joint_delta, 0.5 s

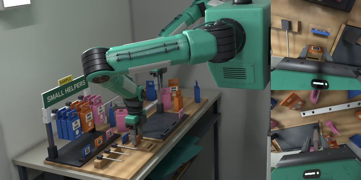R joints 102 43 -123 112 88 -63 68, 523 -211 169, 1 1 -100, 0 -100 -1, 36. L joints 86 37 -124 114 70 -59 -95, 458 169 50, 0 0 -100, 3 -100 0, 49. Torso joints 792. Base. Camera -272 1444 724, 47 -83 -29, -88 -47 -8

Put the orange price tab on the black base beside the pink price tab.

R525511516512525474493500 L515508510518514484519497 B500500500
